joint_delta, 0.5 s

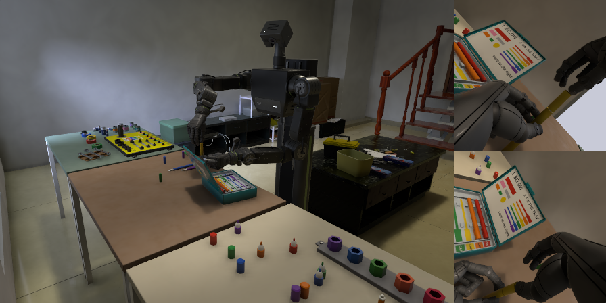R joints 89 7 -94 74 64 -61 50, 600 88 155, -2 -1 -100, 91 42 -2, 26, tips 13 20 105, 20 59 106, 5 58 105, -8 34 55, -18 33 50. L joints -1 -3 -9 98 7 -7 79, 578 84 77, 69 -73 0, -73 -69 -3, 7, tips 13 -29 105, 20 -49 105, 5 -48 105, -9 -36 47, -18 -35 43. Torso joints 659. Base. Camera 1234 1163 517, -56 -77 -31, -81 59 0

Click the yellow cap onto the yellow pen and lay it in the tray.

R485495492489489513501501t500500500i500500500m500500500r500500499l500500500 L503500500496501500500493t500484494i499506497m499509495r500501500l500501501 B500500500
